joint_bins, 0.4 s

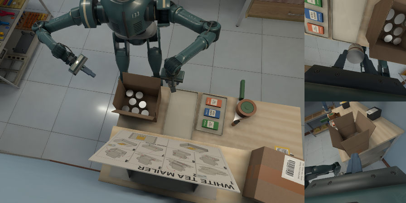R joints 40 77 -29 128 -73 54 -21, 407 -186 249, 37 72 -59, 89 -45 0, 0. L joints 107 48 -92 92 -74 106 34, 459 258 256, -13 2 -99, -20 -98 0, 47. Torso joints 348. Base. Camera 947 227 1228, -36 -7 -93, -2 100 -7

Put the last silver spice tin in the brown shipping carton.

128 128 128 128 128 128 128 7 113 77 129 118 127 109 166 85 128 128 128 128
